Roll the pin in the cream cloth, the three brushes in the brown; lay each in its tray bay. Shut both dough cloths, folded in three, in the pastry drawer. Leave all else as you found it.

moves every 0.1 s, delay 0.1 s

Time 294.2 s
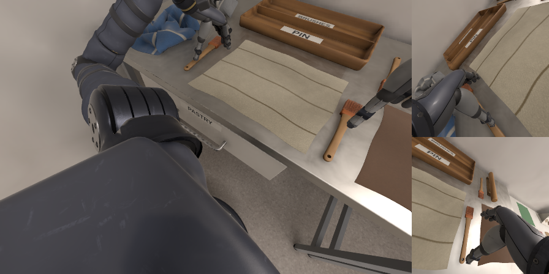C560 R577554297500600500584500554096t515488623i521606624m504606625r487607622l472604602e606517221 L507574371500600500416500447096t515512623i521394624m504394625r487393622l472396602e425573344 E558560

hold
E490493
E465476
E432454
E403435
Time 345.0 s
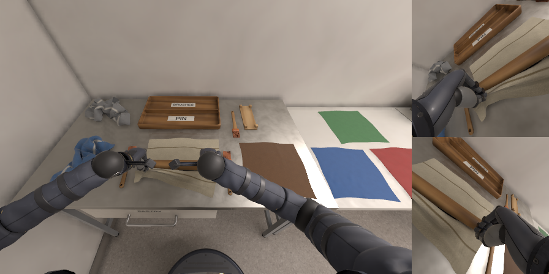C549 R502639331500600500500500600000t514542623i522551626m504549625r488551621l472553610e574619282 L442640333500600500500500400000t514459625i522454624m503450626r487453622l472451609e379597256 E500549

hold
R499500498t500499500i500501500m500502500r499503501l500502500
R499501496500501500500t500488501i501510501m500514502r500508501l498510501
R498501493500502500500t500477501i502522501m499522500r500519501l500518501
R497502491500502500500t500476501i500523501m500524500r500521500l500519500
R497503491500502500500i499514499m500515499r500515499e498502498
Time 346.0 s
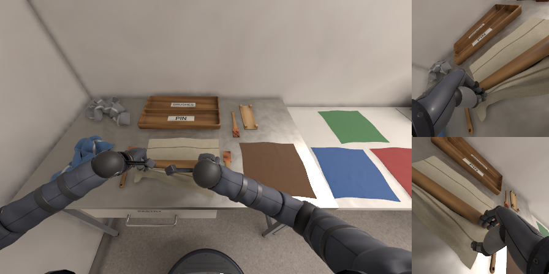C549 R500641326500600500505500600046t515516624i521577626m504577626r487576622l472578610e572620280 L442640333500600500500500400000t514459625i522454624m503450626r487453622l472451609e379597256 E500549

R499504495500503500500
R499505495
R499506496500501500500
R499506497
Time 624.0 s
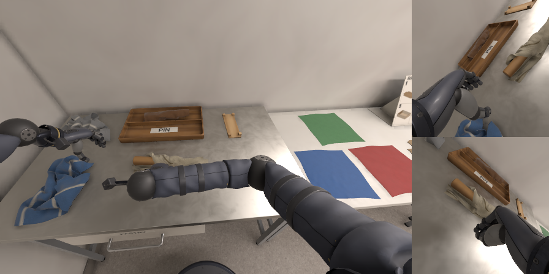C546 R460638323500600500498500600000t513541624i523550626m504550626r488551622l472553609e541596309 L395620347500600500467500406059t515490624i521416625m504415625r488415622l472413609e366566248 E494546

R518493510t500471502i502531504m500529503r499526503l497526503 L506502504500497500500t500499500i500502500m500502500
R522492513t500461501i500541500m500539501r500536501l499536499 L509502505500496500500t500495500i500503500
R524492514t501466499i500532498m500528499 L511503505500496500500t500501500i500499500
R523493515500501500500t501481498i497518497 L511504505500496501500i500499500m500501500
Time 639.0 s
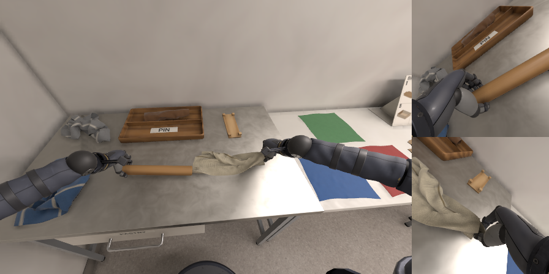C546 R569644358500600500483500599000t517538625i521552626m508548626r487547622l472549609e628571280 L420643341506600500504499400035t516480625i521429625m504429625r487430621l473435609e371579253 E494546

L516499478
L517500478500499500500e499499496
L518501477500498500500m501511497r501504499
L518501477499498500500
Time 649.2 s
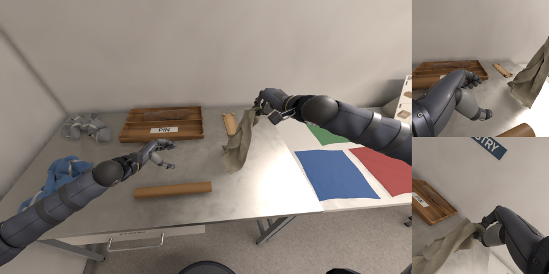C546 R548586370481587545467451581000t517538625i521552626m508548626r487547622l472549609e630562279 L470621344571567522510521403070t515496625i521411626m504411625r487410622l472409608e381600253 E494546

R481466499508496503500 L499498499500494489500
R482468498508496503500 L499497499500493488500
R483469498508496504500 L500497499501492488500
R483469497507496504500 L500497499501492487500
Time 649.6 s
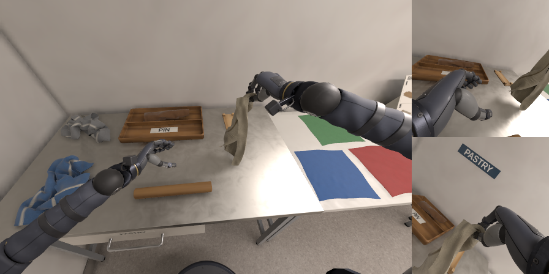C546 R539571370474580554465440572000t517538625i521552626m508548626r487547622l472549609e628561283 L470619344579554530524518405070t515496625i521411626m504411625r487410622l472409608e385607246 E494546

R483469497507496504500 L500497499500493487500
R483469498508496505500e495495508 L500498499500493488500
R482470498508495505500e494496509 L500498499501492488500
R482470497507495504500e492497511 L500498499501492487500
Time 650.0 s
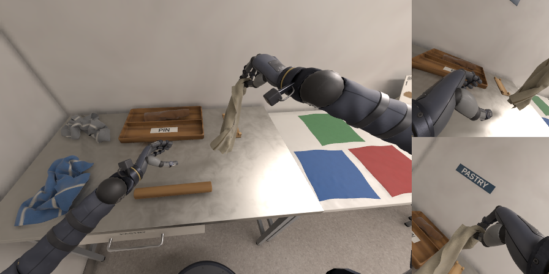C546 R531558369465571561465430562000t517538625i521552626m508548626r487547622l472549609e626560287 L470618344584538540538513408070t515496625i521411626m504411625r487410622l472409608e393616238 E494546

R482470497507496504500e493498511 L500498499500492487500
R482469498508496505500 L500497499500492487500
R482471498507496504500 L500498498501493488500
R485477498506497503500 L500498499501494490500
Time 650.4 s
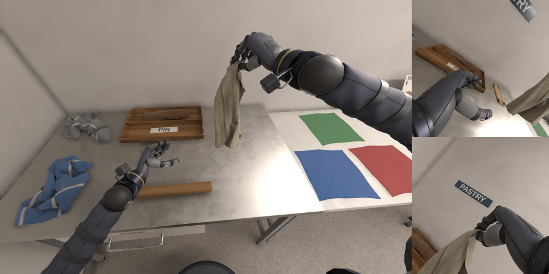C546 R523543368456562565466422552000t517538625i521552626m508548626r487547622l472549609e623559292 L470616343584521550550505414070t515496625i521411626m504411625r487410622l472409608e405625229 E494546

R490483499504498503500 L500499500500495493500
R495491500502499502500
L500499500500500499500
hold
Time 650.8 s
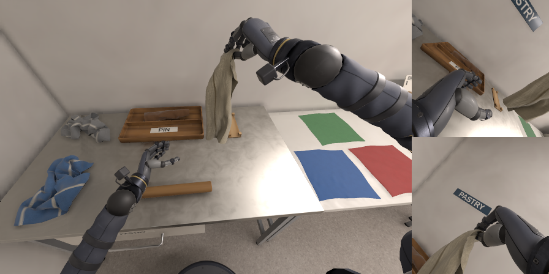C546 R519537368453557567467418547000t517538625i521552626m508548626r487547622l472549609e619559295 L470615344583514555555501417070t515496625i521411626m504411625r487410622l472409608e414629225 E494546

hold
hold
hold
hold
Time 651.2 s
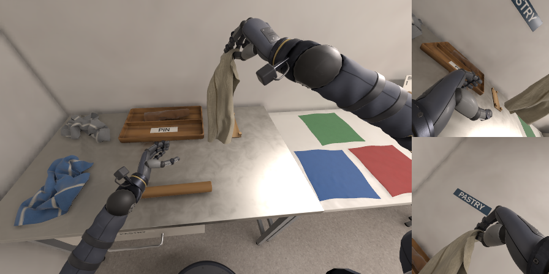C546 R519537368453557567467418547000t517538625i521552626m508548626r487547622l472549609e620559295 L470615343583514554555500416070t515496625i521411626m504411625r487410622l472409608e413629225 E494546

hold
hold
hold
hold
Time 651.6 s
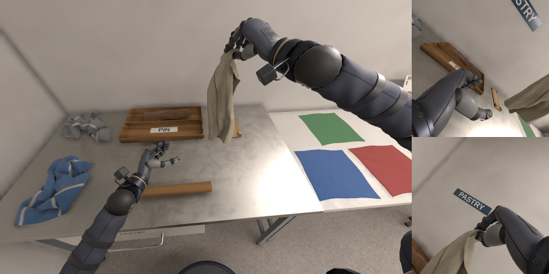C546 R519537368453557567467418547000t517538625i521552626m508548626r487547622l472549609e620559295 L470615343583514554555500416070t515496625i521411626m504411625r487410622l472409608e413629225 E494546

hold
hold
hold
Le498498500
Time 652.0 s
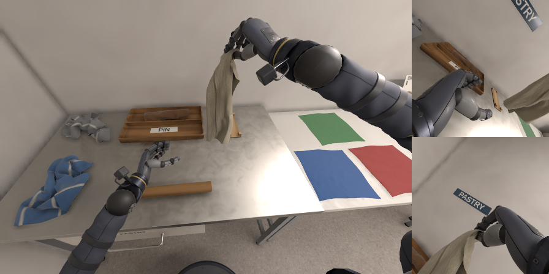C546 R519537368453557567467418547000t517538625i521552626m508548626r487547622l472549609e619559295 L470615343583514554555500416070t515496625i521411626m504411625r487410622l472409608e413629225 E494546

Le490495503
Le482492507
Le479490509
Le479489509
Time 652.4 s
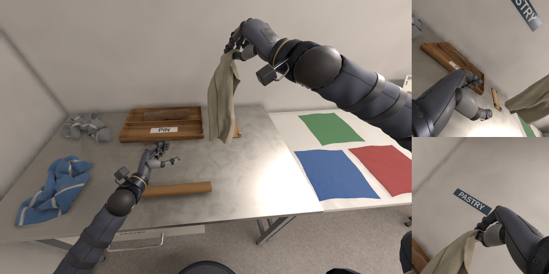C546 R519537368453557567467418547000t517538625i521552626m508548626r487547622l472549609e619559295 L470615344583514554555501416070t515496625i521411626m504411625r487410622l472409608e409627227 E494546

Le480488510
L501500499e480487511
Le480486512
Lt500499500i500501500m500502500r500501500l500502501e480485513
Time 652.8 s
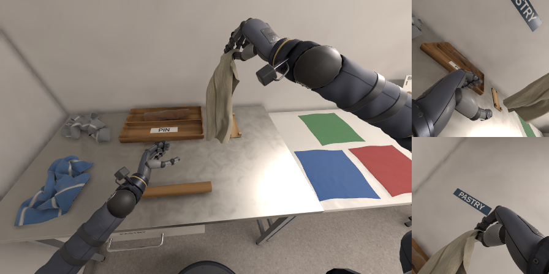C546 R519537368453557567467418547000t517538625i521552626m508548626r487547622l472549609e620559295 L470615343583514554555501416070t515496625i521411626m504411625r487410622l472409608e400622231 E494546

L504499497500499499500t500495500i500504500m500505500r500505500l500506501e489492508
L509498493500498499500l500506501
L517496488500498499500t500496500i500504500m500505500r500505500l500503500
L524495485500497500500t500496500i500504500m500504500r500504500l499498499
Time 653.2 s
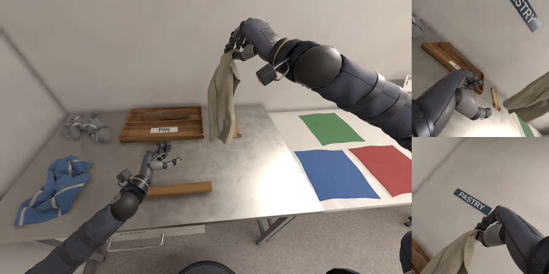C546 R519537368453557567467418547000t517538625i521552626m508548626r487547622l472549609e620559295 L473614341582513556556500417062t515492625i521414626m504415625r488414622l473417611e396619234 E494546

L528495485501496500500t500496500i500502500m500501500l499498498
L528494487501496499500t499500500m500501500r500501500l499497498e530517493
L527495490500496499500t500495500i500503500m500502500l500499498e530515497
L527495493501496499500t499500500i500501500m500501500l500498499e532515499
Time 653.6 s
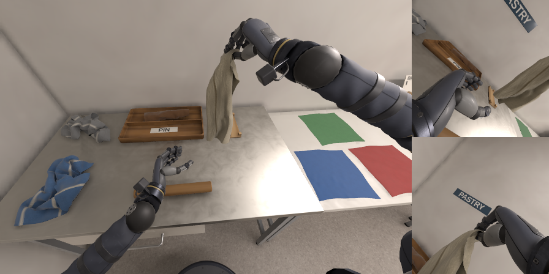C546 R519537368453557567467418547000t517538625i521552626m508548626r487547622l472549609e619559295 L484612335579512561561500421057t515489625i521417626m504417625r488417622l473416610e407626231 E494546

L528495496501496499500e533514501
L527494500500496499500t500501500l500500501
L527493502500496499500l500501500
L528493503501497499500l500501500e532508510
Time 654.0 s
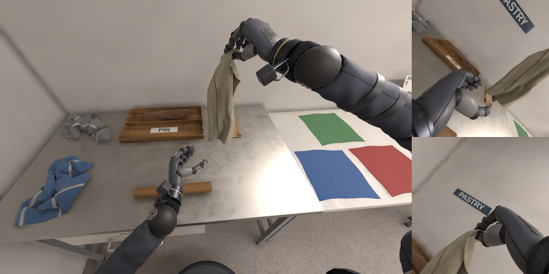C546 R519537368453557567467418547000t517538625i521552626m508548626r487547622l472549609e619559295 L496610335575510566566500425055t515488625i521418626m504418625r488417622l473415609e422632231 E494546

L528493505501497500500e529505514
L527493508500496500500e532504514
L523494508500497499500e530503510
L518496506501498499500e522501507
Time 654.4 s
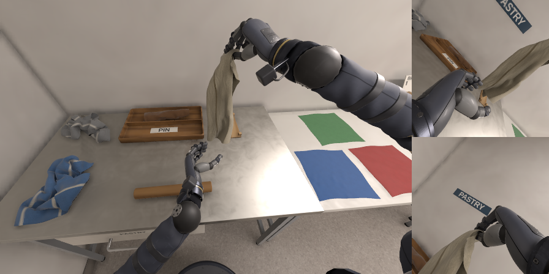C546 R519537368453557567467418547000t517538625i521552626m508548626r487547622l472549609e620559295 L508606337571509570570500429055t515488625i521418626m504418625r488417622l473416609e436635236 E494546

L510498504
L503499501
hold
hold
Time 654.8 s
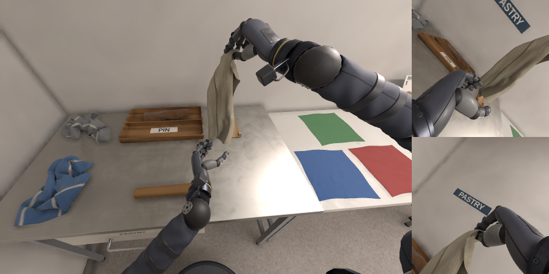C546 R519537368453557567467418547000t517538625i521552626m508548626r487547622l472549609e619559295 L512606339570508571571500430055t515488625i521418626m504418625r488417622l473416609e442635238 E494546

L500500500
hold
hold
hold
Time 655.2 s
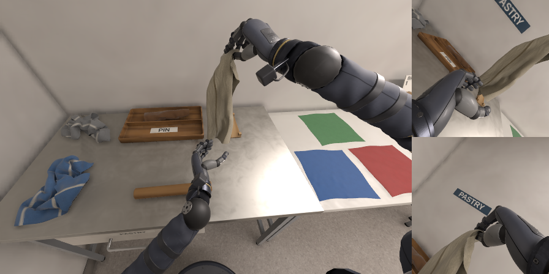C546 R519537368453557567467418547000t517538625i521552626m508548626r487547622l472549609e619559295 L512606339570508571571500430055t515488625i521418626m504418625r488417622l473416609e442635238 E494546

L502500503
L505500507
L507500511
L509501514
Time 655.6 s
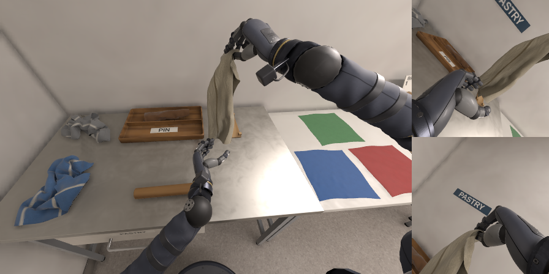C546 R519537368453557567467418547000t517538625i521552626m508548626r487547622l472549609e620559295 L514606341570508571571500429055t515488625i521418626m504418625r488417622l473416609e444635240 E494546

L510501515
L510500515499500501500
L510500515e509497516
L510500514e504496520
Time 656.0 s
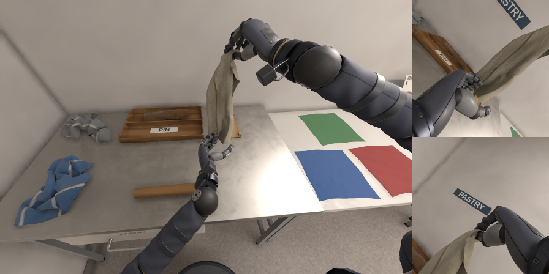C546 R519537368453557567467418547000t517538625i521552626m508548626r487547622l472549609e619559295 L518606348570509571571500430055t515488625i521418626m504418625r488417622l473416609e448634245 E494546

L508500511e499496519
L505500508e498496515
L503500504e499497508
Le500499502
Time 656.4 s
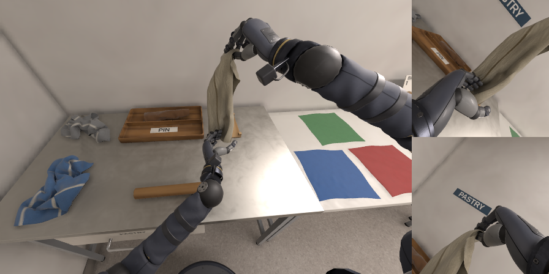C546 R519537368453557567467418547000t517538625i521552626m508548626r487547622l472549609e619559295 L521606352570509571571500430055t515488625i521418626m504418625r488417622l473416609e449632252 E494546

hold
hold
hold
hold
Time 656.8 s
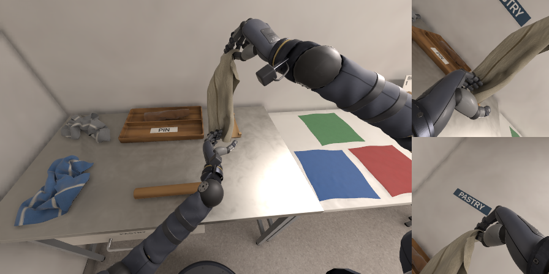C546 R519537368453557567467418547000t517538625i521552626m508548626r487547622l472549609e619559295 L521606352570509571571500430055t515488625i521418626m504418625r488417622l473416609e449632253 E494546

hold
Lt500495500i500505500m500505500r500505500l500505500
hold
Li500505500m500505500r500505500l500505500
